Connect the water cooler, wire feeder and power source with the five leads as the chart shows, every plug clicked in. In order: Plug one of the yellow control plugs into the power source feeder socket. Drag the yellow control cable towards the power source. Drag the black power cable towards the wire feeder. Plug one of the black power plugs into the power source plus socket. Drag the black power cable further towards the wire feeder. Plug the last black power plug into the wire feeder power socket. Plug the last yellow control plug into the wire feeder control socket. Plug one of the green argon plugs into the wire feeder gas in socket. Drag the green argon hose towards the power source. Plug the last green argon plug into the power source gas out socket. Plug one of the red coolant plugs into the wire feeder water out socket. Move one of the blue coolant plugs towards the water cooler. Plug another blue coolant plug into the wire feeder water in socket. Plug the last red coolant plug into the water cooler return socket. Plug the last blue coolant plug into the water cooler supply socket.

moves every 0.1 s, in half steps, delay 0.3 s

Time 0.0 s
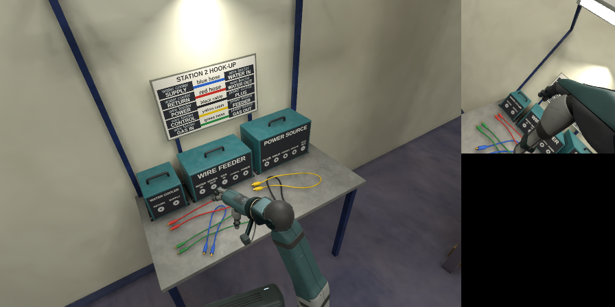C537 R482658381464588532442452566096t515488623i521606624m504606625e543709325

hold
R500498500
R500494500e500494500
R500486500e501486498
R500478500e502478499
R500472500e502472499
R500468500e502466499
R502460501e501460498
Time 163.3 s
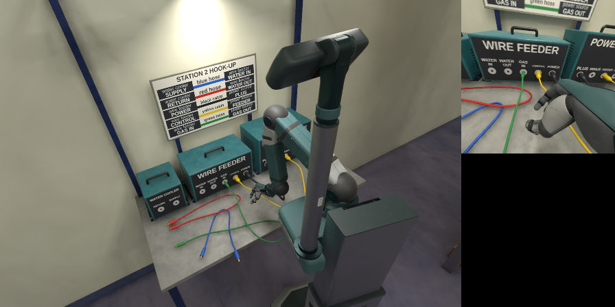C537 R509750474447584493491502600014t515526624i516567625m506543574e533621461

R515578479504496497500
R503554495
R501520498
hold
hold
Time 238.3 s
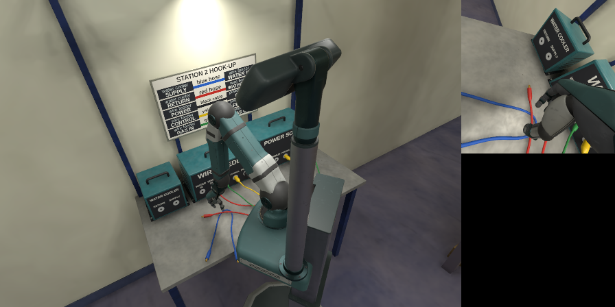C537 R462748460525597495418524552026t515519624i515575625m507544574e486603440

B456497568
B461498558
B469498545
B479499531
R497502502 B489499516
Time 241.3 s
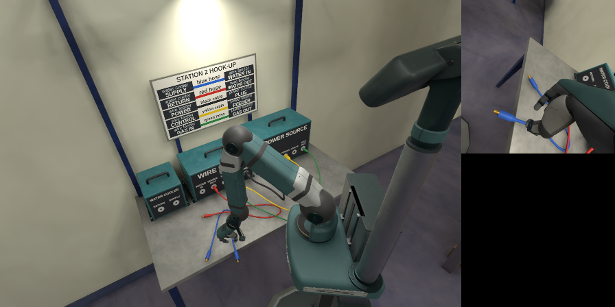C537 R478759419524596517403524505011t516528623i516565624m506544573e494613413

R511554488507484499500m500500501
R504546493
R502540496502496501500
R501536498
R498532499
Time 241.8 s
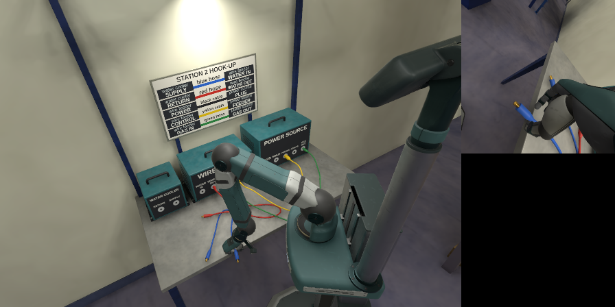C537 R481773416520594528404524488020t515522624i515570625m506544574e485629413

R498520499
hold
hold
hold
Rt500505500i499496500
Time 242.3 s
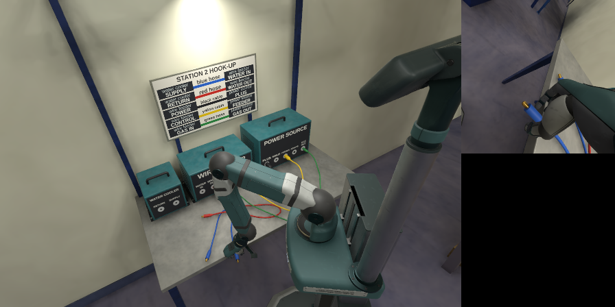C537 R481780416520594529404524488020t515522624i515571625m506544574e482636414

hold
Ri500496500
Rt500504500i500495500
Ri500495500
Rt500503500i500495500
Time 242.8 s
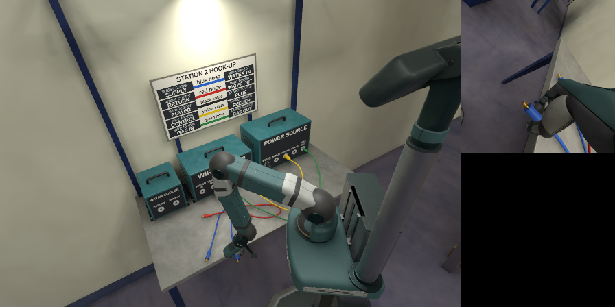C537 R481780416520594529404524488014t515527624i515567625m506544574e482636414

Rt500504500i501495500
Ri501495500
Rt500504500i501495500
Rt500503499i500496498
Rt501510497i501490496m500500497
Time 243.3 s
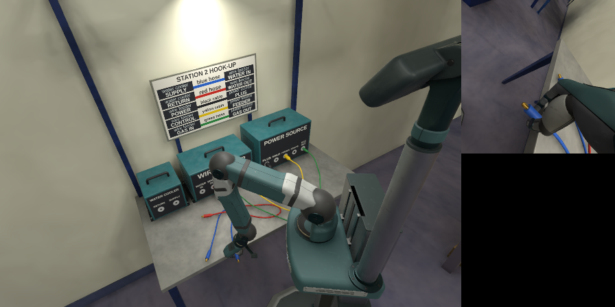C537 R481780416520594529404524488007t515531624i516561626m506544574e482636414

Rt502516494i503484493
Rt502518494i503483494m500500497
Rm500500497
Rm500500497
Rm500500497
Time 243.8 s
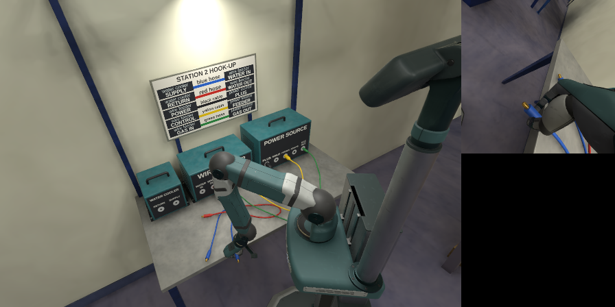C537 R481780416520594529404524488004t515532624i516559625m507544571e482636414

R496494503498506499500m500500497
R488480505494514499500
R475476505491522504500m500500497
R463484497489526512500
R455494491487528520500m500500497
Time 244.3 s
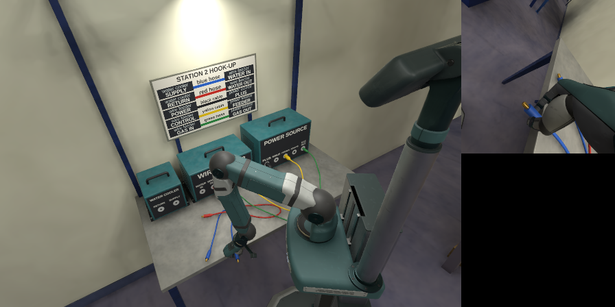C537 R480778416521594526403524491004t515532624i516559625m507544567e483634414

R453498487488528523500
R452500489485530524500
R451502491484530523500m500501499
R453502492483530520500
R452502493482528518500
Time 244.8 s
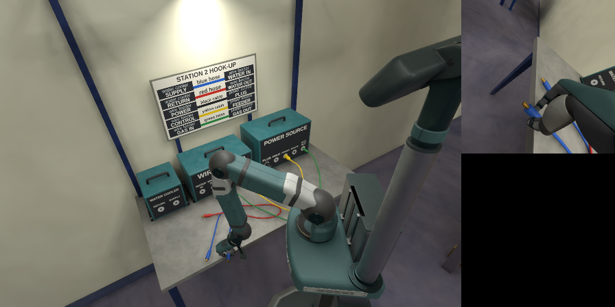C537 R469776414510599511401508514004t515532624i516559625m507544564e482634411

R451502495480528517500
R450502497480530517500
R451502500478530516500
R453502500478530516500
R453502500478528516500
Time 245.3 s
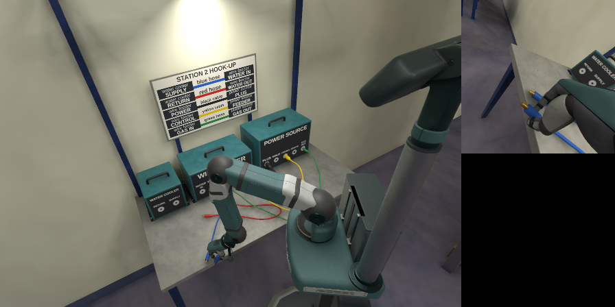C537 R455777412495600493408498540005t515532624i516559625m507545563e480637410

R452502502477528518500
R454504506477528518500
R454504510479528519500
R455504513479528519500
R454504515478528520500
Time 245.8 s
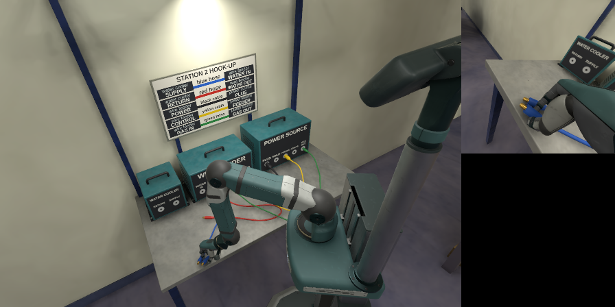C537 R442777411477594476422496563005t515532624i516559625m507545563e478642409

R453504517478526520500
R453504517478526520500
R463504515483520516500
R482502509491510509500
R496500503i502491496
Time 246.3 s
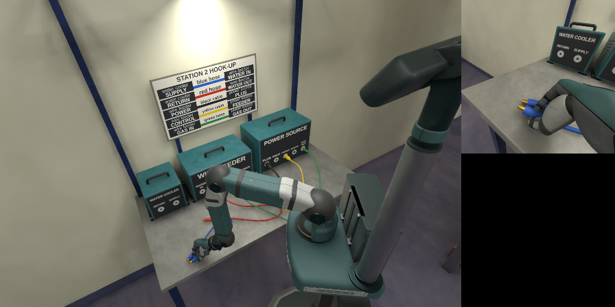C537 R429778415454583467440499580004t515533624i516558625m507545563e477649410

hold
hold
R493502478495500509500t501510497
R486502457489502517500i501490496
R481504445487502520500
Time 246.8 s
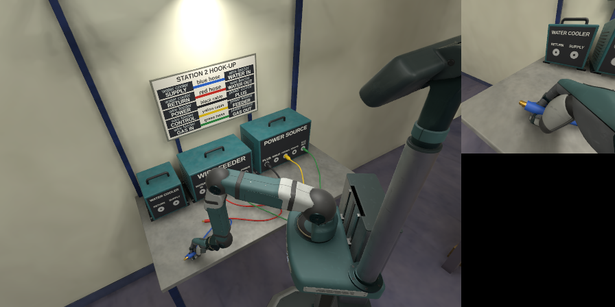C537 R427778416450579465443500582000t516540622i518550623m507545563e477650410

R481504450488500519500t501511496
R490502468492500512500i500489496
Ri500489495
Rt501512496
Ri502488495
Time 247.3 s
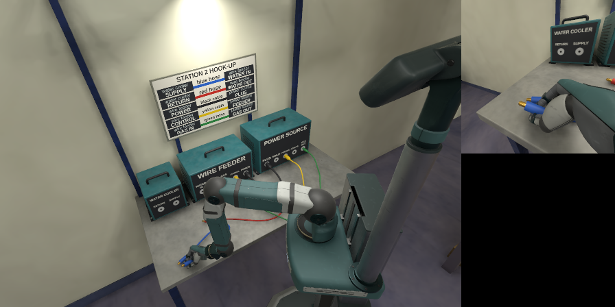C537 R423778405439568459444500583000t516540622i518550623m507545563e474657403

R498500499t501509497i502491497
Rt501503499i501497499
Rt500499500i500501500
Rt500497500i499503500
Rt500495500i499505500
